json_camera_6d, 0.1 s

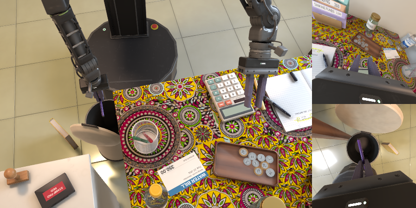R -249 -27 1274, 1 45 89, -98 20 -9, 9. L 309 -2 916, -5 96 26, -98 1 -20, 26. Camera 1676, -1 -46 -89
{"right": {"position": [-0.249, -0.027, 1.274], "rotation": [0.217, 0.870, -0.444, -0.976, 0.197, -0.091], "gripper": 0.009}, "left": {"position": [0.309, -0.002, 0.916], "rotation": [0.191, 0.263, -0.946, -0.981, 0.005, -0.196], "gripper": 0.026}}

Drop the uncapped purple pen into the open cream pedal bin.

{"right": {"position": [-0.249, -0.006, 1.320], "rotation": [0.217, 0.866, -0.449, -0.976, 0.198, -0.091], "gripper": 0.001}, "left": {"position": [0.309, -0.002, 0.915], "rotation": [0.191, 0.263, -0.946, -0.981, 0.005, -0.196], "gripper": 0.026}}
